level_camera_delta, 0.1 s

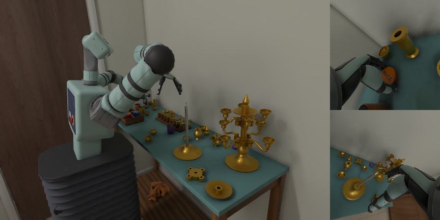R 4 245 930, 1 100 0, 100 -1 -7, 81, tips 13 -10 103, 18 89 104, 3 90 105. L -210 567 1725, 0 100 0, -9 0 -100, 52, tips 13 -7 105, 18 -73 106, 3 -71 105. Base. Camera 580, -2 33 94, 100 6 0

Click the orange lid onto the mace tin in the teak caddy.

R500500500t500500500 L500500500500500500493t500496500i500502500m500505500 B500500500
